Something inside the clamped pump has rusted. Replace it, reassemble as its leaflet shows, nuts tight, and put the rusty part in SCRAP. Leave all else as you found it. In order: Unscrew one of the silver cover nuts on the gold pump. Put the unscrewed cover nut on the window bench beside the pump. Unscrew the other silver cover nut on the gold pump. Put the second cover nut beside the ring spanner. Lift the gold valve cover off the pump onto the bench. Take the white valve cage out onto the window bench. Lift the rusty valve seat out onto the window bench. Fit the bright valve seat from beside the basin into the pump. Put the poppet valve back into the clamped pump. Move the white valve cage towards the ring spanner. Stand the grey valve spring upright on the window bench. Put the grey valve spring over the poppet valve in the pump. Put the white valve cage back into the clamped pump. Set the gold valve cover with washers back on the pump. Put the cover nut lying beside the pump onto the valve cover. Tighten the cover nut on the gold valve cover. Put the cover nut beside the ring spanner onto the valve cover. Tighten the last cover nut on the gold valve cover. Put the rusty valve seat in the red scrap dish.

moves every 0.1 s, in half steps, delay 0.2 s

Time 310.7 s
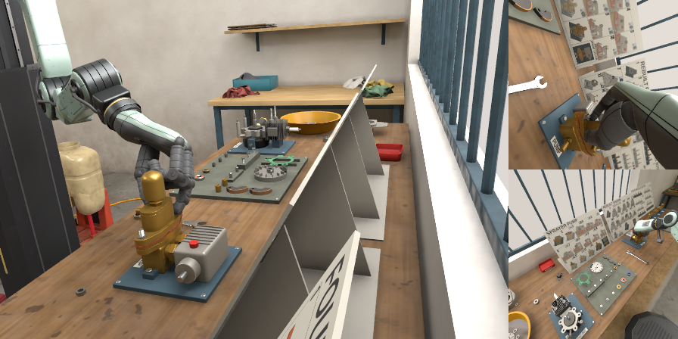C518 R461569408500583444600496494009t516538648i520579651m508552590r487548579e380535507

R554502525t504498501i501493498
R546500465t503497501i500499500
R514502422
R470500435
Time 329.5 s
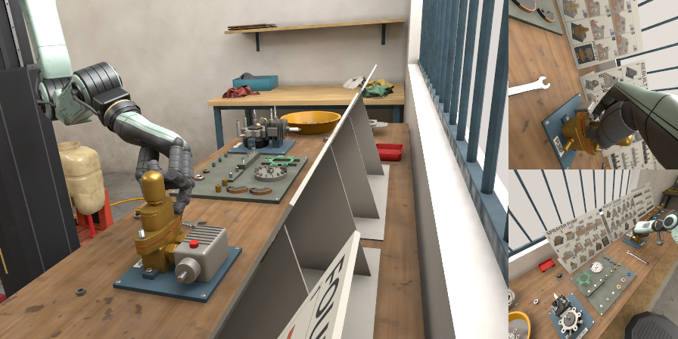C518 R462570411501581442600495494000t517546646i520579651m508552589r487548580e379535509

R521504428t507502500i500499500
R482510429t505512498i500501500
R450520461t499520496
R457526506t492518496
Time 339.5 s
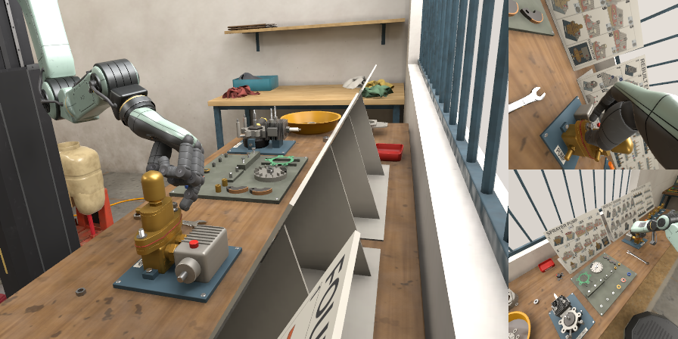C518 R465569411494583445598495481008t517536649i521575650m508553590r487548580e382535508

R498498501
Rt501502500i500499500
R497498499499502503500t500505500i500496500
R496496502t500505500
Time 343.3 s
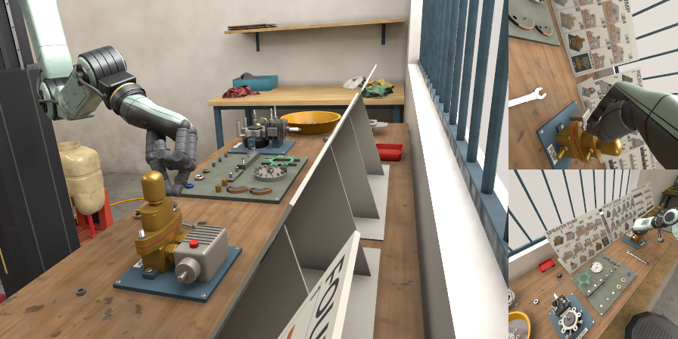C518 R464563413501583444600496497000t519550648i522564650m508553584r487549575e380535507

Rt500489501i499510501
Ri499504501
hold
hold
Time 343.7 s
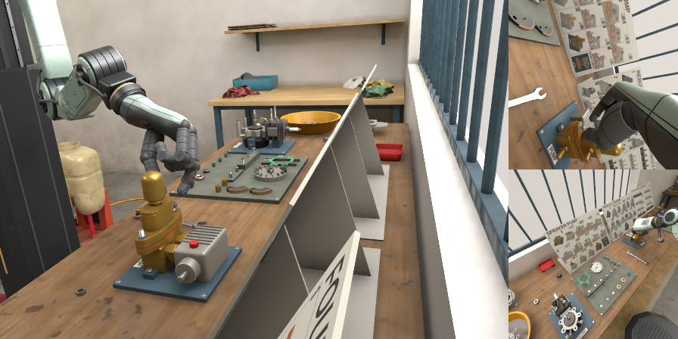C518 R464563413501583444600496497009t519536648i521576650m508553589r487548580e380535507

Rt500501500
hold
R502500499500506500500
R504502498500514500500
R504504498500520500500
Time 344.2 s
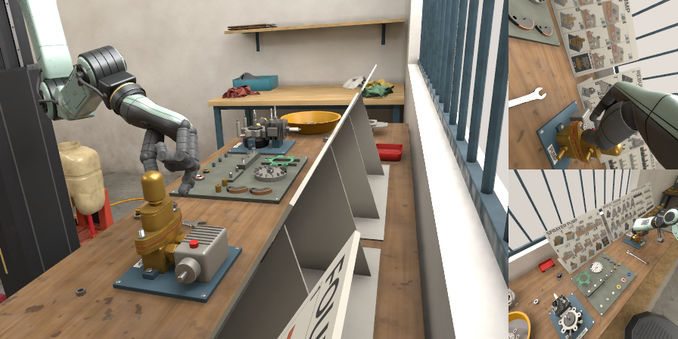C518 R464563413500583444600496495009t519536648i521577651m508553589r487549580e381535508

R506506498500526500500
R505506496500530500500
R507504495500530500500
R505506496499524498500
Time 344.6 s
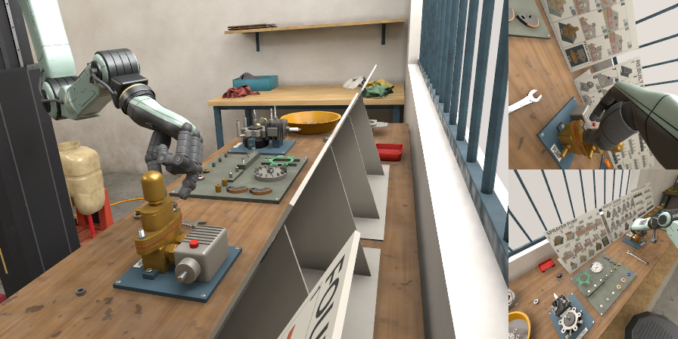C518 R465564413490583445597496476009t519536648i521577651m508553589r487549580e382534508

R503514497499516498500
R501518497
R499516498498502501500
R497512499
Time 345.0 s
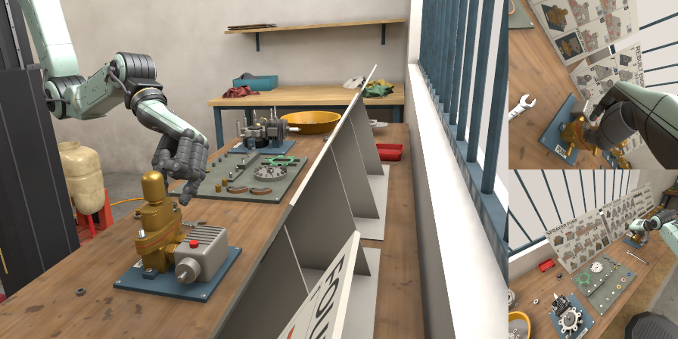C518 R465567412483583447593495464009t519536648i521577651m508553589r487549580e384534508

R499506498500500500500
hold
R500500500
Ri500498500
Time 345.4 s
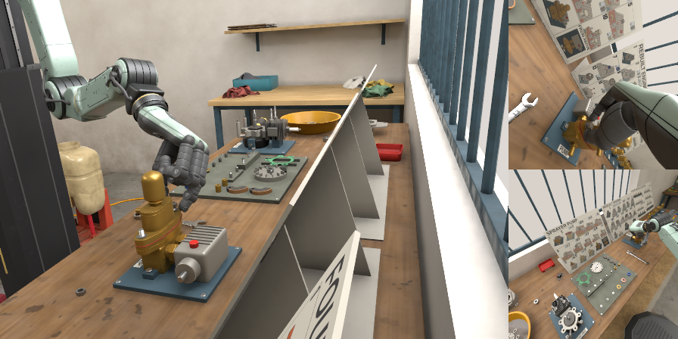C518 R465569411483583446593495463009t519536648i521577651m508553589r487549580e384534508

Rt500503500i501494500
Rt500504500i501494500
Rt500504500i501493500
Rt500504500i501493500
Rt500504500
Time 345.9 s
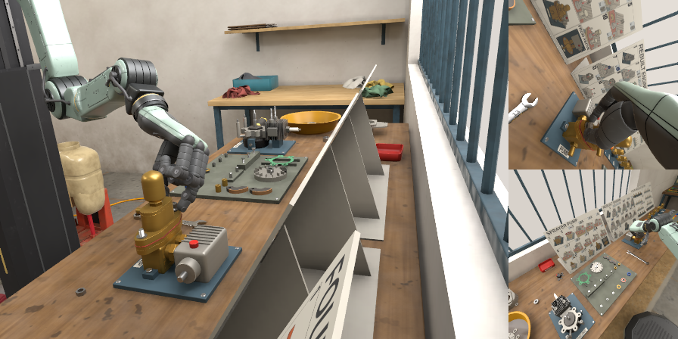C518 R465569411483583446593495463003t520539649i521571651m508553589r487549580e384534508

Rt500503499i501494498r500500499
Rt501509497i502489495m500500497r500500497
Rt501514495i502484493m500499496r500500496
Rr500500496
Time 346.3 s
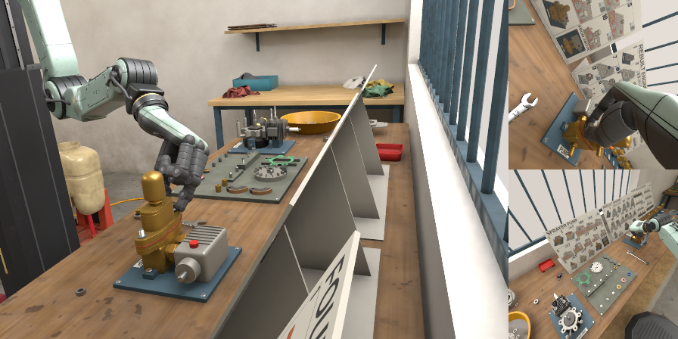C518 R465569411483583446593495463001t520540649i522569651m508553589r487549579e384534508

Rm500500496r500500497
Ri503485495m500500496r500500497
Rt502513496m500500496r500500497
Rm500500496r500501497
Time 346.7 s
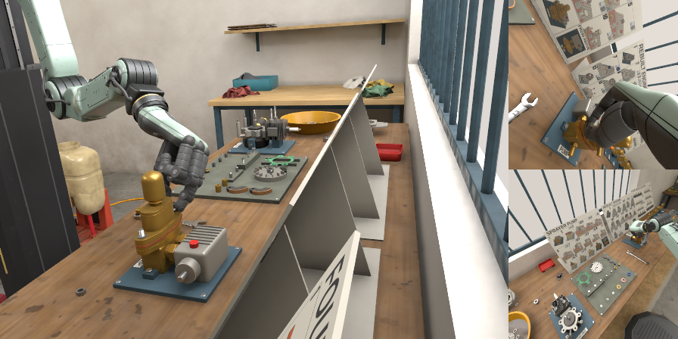C518 R465569411483583446593495463000t519542648i522568650m508552584r487549574e384534508

Rm500500496r500501497
R499500503500490500500
R496498502501476502500m500501497r500501497
R494498502500470500500
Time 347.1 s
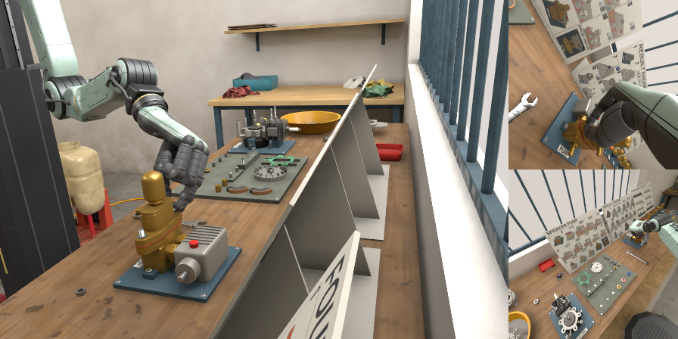C518 R465569411484583446593495464000t520541648i523568651m508552579r487550571e383534508

R494498502500468500500
R496496502500470500500i502484494m500501499r500501499
R496496502500472500500
R496496502502474499500
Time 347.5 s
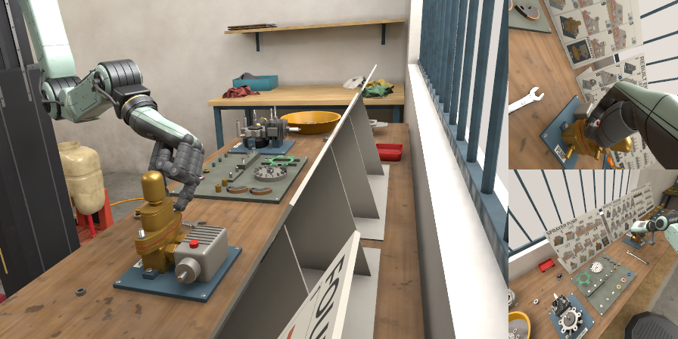C518 R465569411495583444599496486000t521542648i522569651m508553576r487551568e381535508

R496496502502478499500
R497494499500484500500
R497494499500490500500
R497494499500494500500t498512496
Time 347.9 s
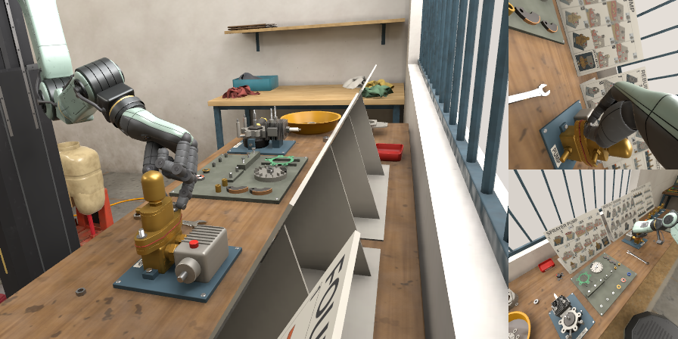C518 R465568412506583444600496504000t522542648i522569651m508554576r487551568e381534506

hold
R500500500
hold
hold
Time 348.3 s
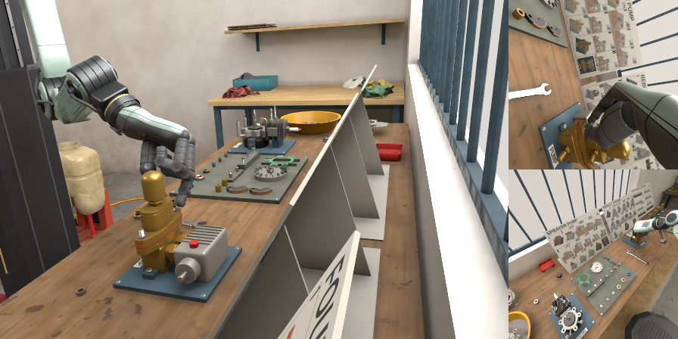C518 R464567411508583444600495508000t519542648i522568650m508554576r487551568e381534505

hold
Rt503513496i502485495
hold
hold
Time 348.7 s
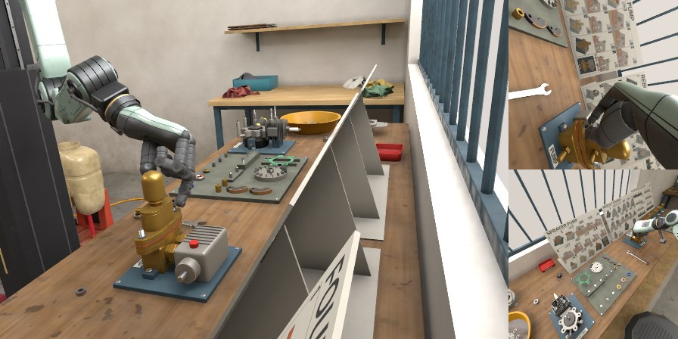C518 R465567411508583444600496508000t519542648i522568650m508554576r487551568e381534505

hold
R500494500
R498488501
R498480501
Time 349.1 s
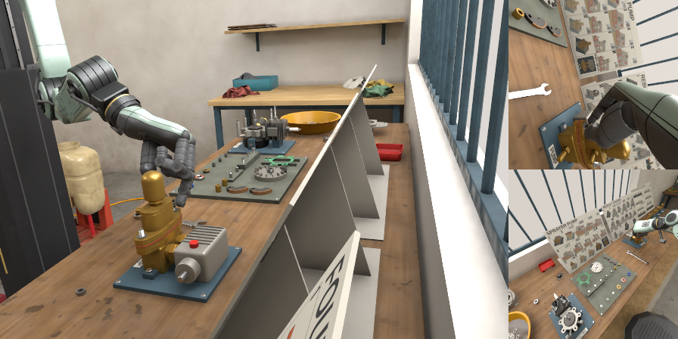C518 R464567411508583444600496508000t519542648i522568651m508554576r487551568e381534505

R501478502
R501486508500502500500
R501502517500504500500t502512496i502486495
R500520530500508500500
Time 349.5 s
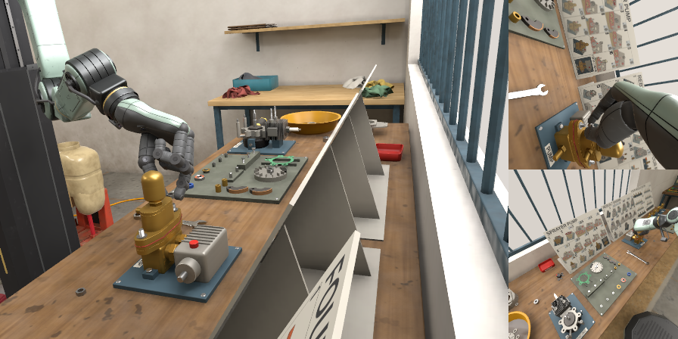C518 R464563412508583444600496507000t519541648i522568651m508554576r487551568e381534505

R498538545500510500500
R498554555500512500500
R499562557500514500500
R499560544500510500500
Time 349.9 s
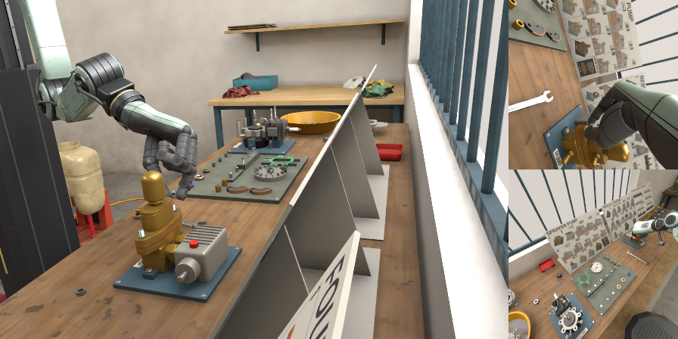C518 R464569420504583444600496501001t519541648i522567650m508554576r487551568e376536513

R499554527500506500500
R498546512
R499536503
R500526500
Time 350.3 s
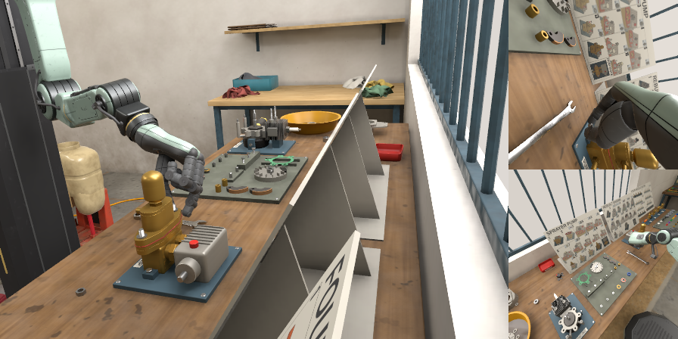C518 R463582428500583444600496494001t519541648i522567650m508554576r487551568e372537519

R500520500
R500516500
R500514500
hold
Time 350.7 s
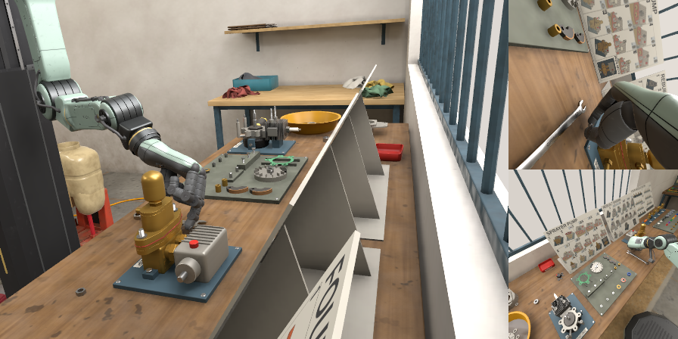C518 R463588428500583444600496494001t519541648i522567650m508554576r487551568e372537519

R499504503500500500500t503513497i502488496
hold
hold
R500500500500500500500
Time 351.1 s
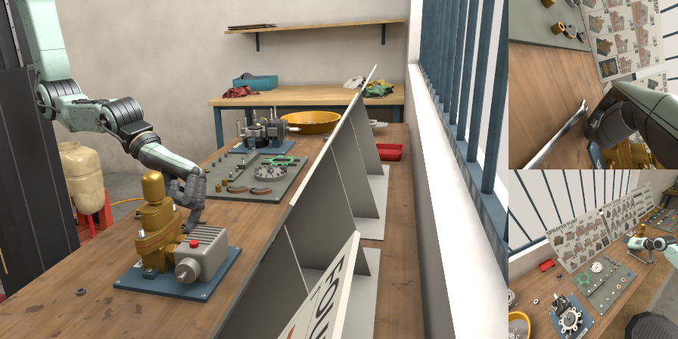C518 R463589428500583444600495494001t519541648i522567650m508554576r487551568e372537519

hold
hold
hold
Rt502508498i501492498
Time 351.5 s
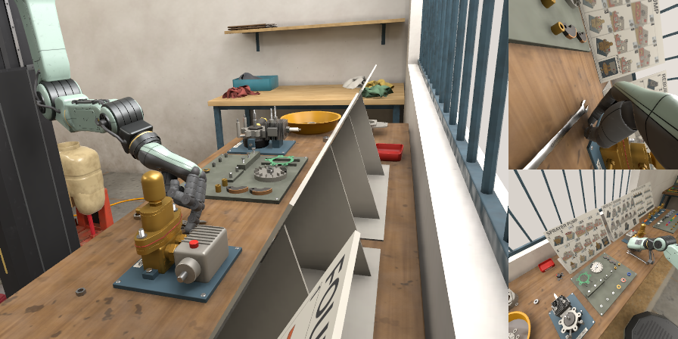C518 R463589428500583444600495494001t519541649i522567650m508554576r487551568e372537519

Rt500501500i500499500
Rt500499500i500500499
Rt500499500i500500499
Rt500499500i500501500
Ri500501500
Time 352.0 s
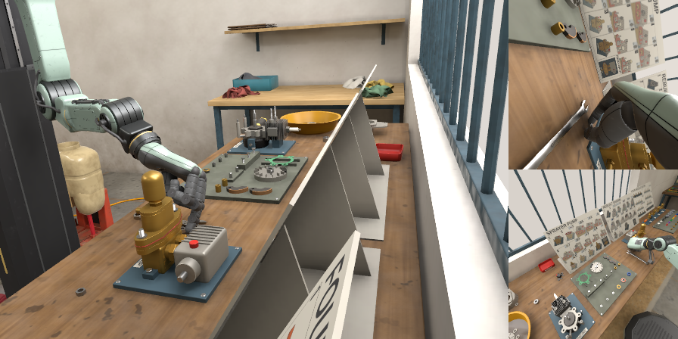C518 R464589428500583444600495494003t519539649i522569650m508554576r487551568e372537519

Rt501496500i500504500
Rt501492499i499509499m500500502r500498505
Rt501492500i499508500m500498508r500499506
Rt501493500i499504500m500499506r500499506
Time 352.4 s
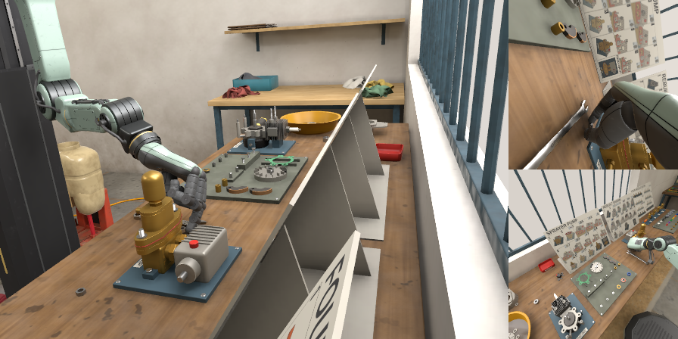C518 R464589428500583444600495494006t519538649i522572650m508554576r487551568e372537519

Rm499499508r500499506
Rm499500506r500499506
Rm500500506r500499504
Rt501499501m500500503
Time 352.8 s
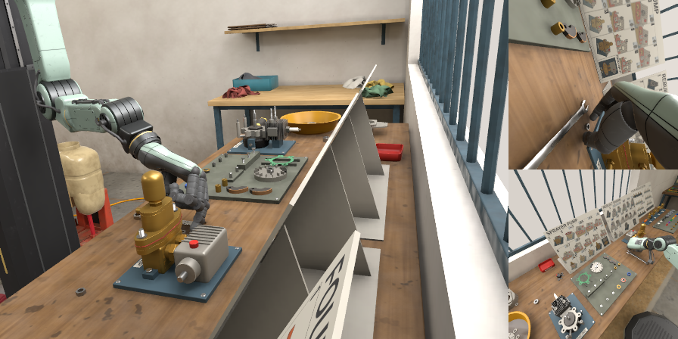C518 R464589428500583444600495494015t519531648i521578650m508552585r487549576e372537519

Rt501500501m500500502r500500501
hold
R500496500t501501500
R500484500
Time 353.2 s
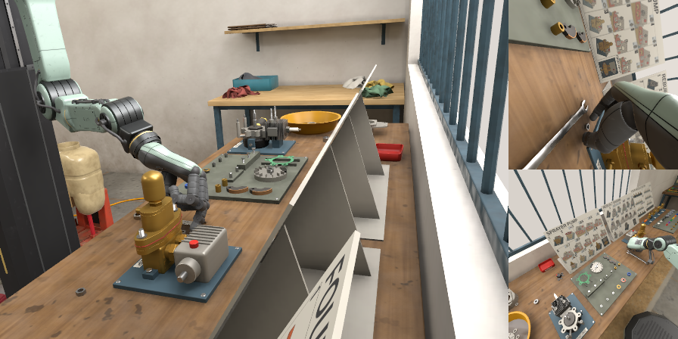C518 R464588428500583444600495494015t519531649i521578650m508552589r487549580e372537519

R500464500t500502500
R500438500t500503500
R500420500t500503500
R500410500
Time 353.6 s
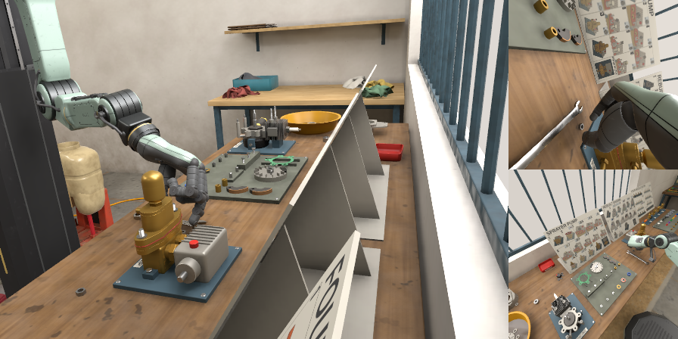C518 R463580428501583444600495494013t520533649i521578650m508552589r487549580e372537519

R499416498
R501438497t499501500
R501462497
R502482499
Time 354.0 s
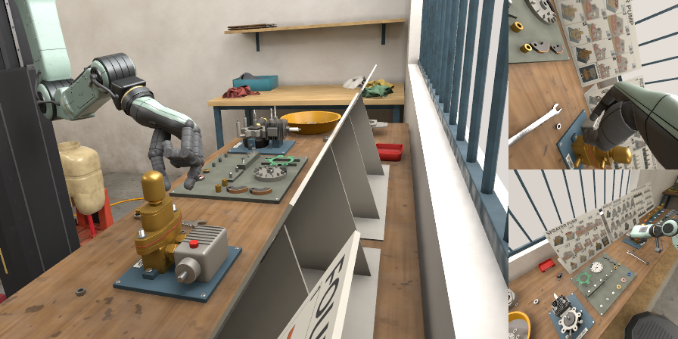C518 R463563428501583444600495494011t520535649i521578650m508552589r487549580e374536517

hold
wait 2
Rt500497501i500504501m500500503
Rt500484503i500519503m499502519
Rt500467502i502532502m498523545
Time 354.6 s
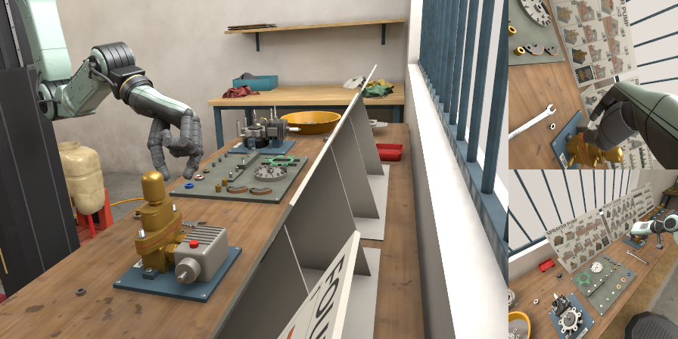C518 R464561428500583444600495494011t519535649i521578650m508552590r487549580e375536516

Rt500461498i506536498m497559553
Rt500469496i508527496m501563537
Ri508515497
Rm503522500
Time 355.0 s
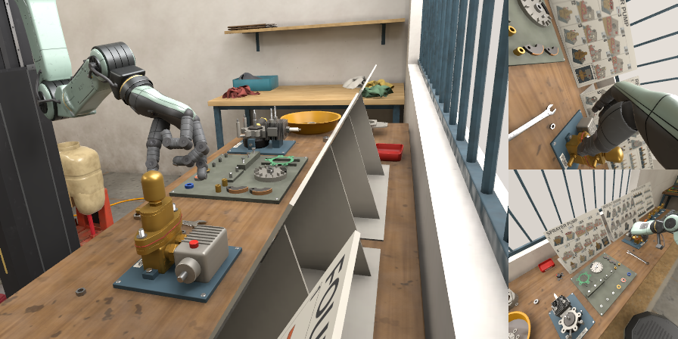C518 R464561428500583444600495494086t519499650i524615651m505592646r487549580e375536516

Rm501510499
hold
R500498500503498501500t500506501i500498501m500496500
R499492498507496501500t500509501i500494501m500492500
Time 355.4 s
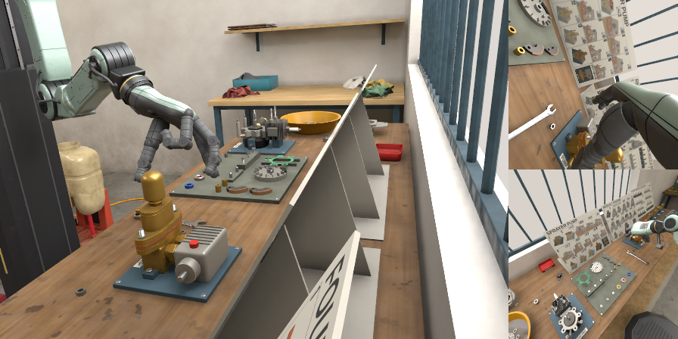C518 R464561428500583444600495494115t519488648i531625649m508625650r487549580e375536516

R499484492512494503500t500511501i500492501m500489500
R498476481519490505500t500511500i500491500m500489500
R499474472524486505500t500511500i500491499m500489500
R497474462524484505500t500510499i500490499m500490500
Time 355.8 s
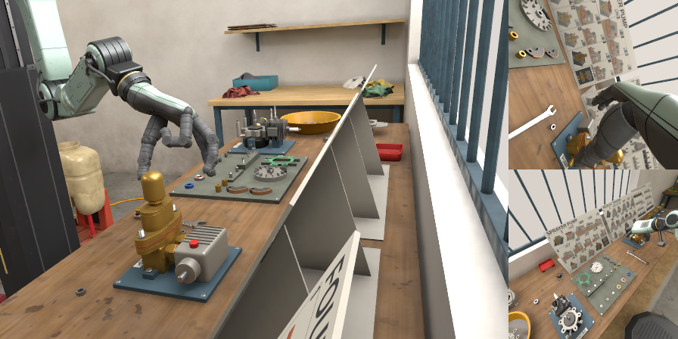C518 R463559427501587450600497497098t519498649i531617651m508615650r487549580e379535511

R495476454524486505500t500510500i500490500m500490500
R495478448526486504500t500510500i500490500m500489500
R494480446526486504500t500511500i500490500m500489500
R494480446524486505500t500510500i500490500m500489500
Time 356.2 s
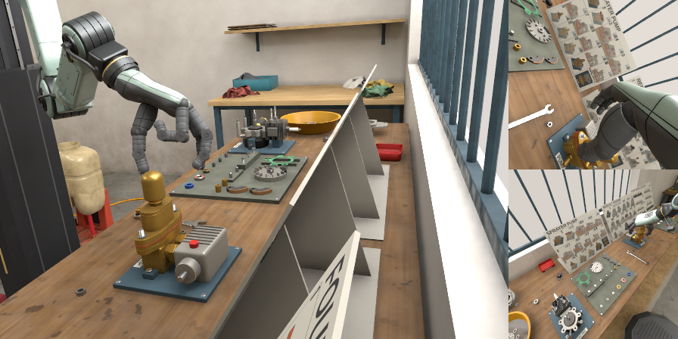C518 R463554419503594466600500509072t519512649i531604650m508601650r487549580e387530494

R496480445524486505500t500509500i500490500m500495500
R496478445524486505500t500502500i500495500m500495500
R495480448524486505500t500502500i500495500
R495488454521488504500t501500500i500499500m500499500
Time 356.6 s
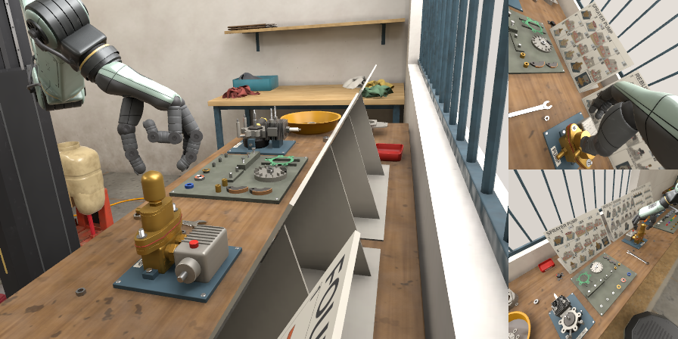C518 R462550408502599485598501520047t519524649i531591650m508590650r487549580e394520474

R496500465516492502500t500499500m500499500
R498518481507496501500t500502500i500498500
R499532494503498501500t500504500m500498500r500500499
R500534500t500501500i500499500m500499500r500499500
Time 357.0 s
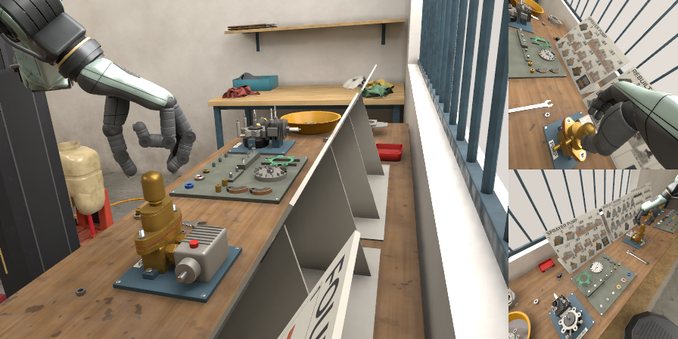C518 R461549399500600500596500528046t520523649i531589650m508588650r487549580e397510461

R500526500
R500514500t500499500i500499500r500500501
Ri500499500
hold
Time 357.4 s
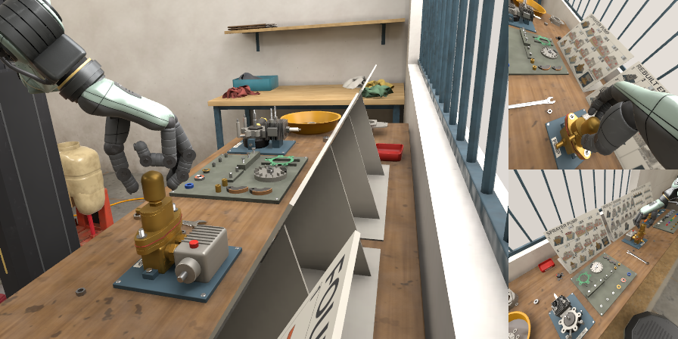C518 R460555399500600501596500529043t520525649i531587650m508586650r487548580e397511462

hold
Rt500502500i500498500m500498500
Rt500505500i500495500m500495500
Rt500505500m500495500
Rt500505500i500495500m500495500
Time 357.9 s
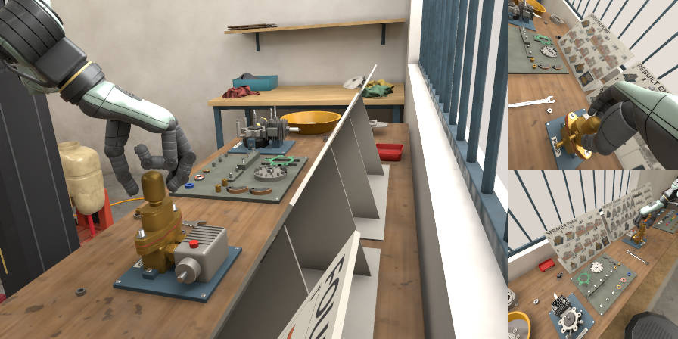C518 R461555399500600500596500529038t520527649i531584650m508584650r487548580e397511462

Rt500504500i500495500m500495500
Rt500504500i500495500m500495500
Rt499500500i500495500m500499500
Rt500502500i500499500m500498500
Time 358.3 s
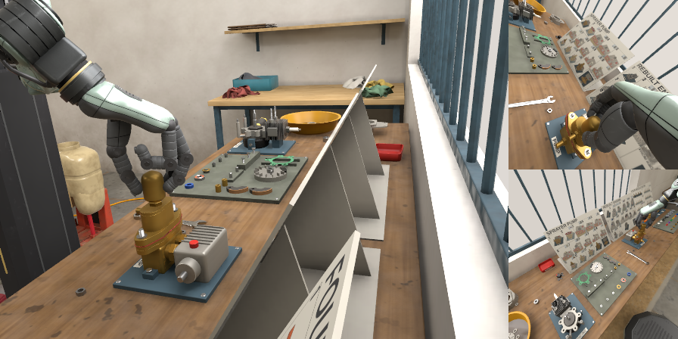C518 R461555399500600500596500529027t520532649i531578650m508579650r487548580e397511462

Rt501517496i499493498m500492497r500500497
Rt503530490i498487495m499486494r500500496
hold
Ri498487496m499485494r500500496
hold
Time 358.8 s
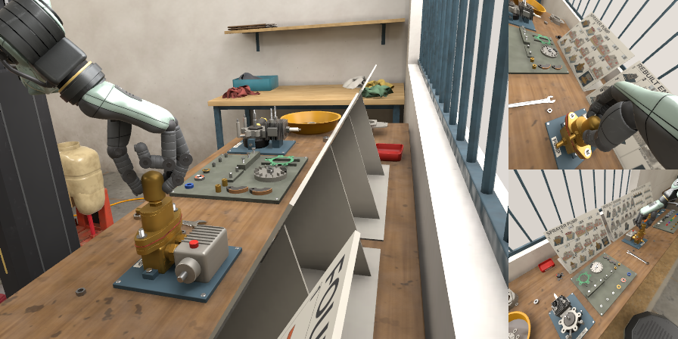C518 R460556399500600500596500529023t520534648i531576650m508578650r487548577e397511462

Rr500500497
Rr500501497
hold
Rt502527491r500501497
